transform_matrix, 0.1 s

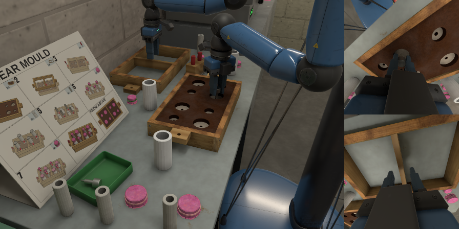R 618 -211 78, 0 0 -100, -12 -99 0, 44. L 312 30 69, 0 0 -100, 78 62 0, 21. Base. Camera 248 925 555, 20 -81 -55, -97 -24 0
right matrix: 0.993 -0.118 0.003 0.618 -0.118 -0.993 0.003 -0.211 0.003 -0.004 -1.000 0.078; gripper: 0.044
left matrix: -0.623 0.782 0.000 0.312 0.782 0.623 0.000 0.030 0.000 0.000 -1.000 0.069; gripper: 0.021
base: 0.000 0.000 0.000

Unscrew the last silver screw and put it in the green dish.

right matrix: 0.993 -0.118 0.003 0.619 -0.118 -0.993 0.004 -0.211 0.002 -0.004 -1.000 0.078
left matrix: -0.622 0.783 0.000 0.311 0.783 0.622 0.000 0.030 0.000 0.000 -1.000 0.069; gripper: 0.035
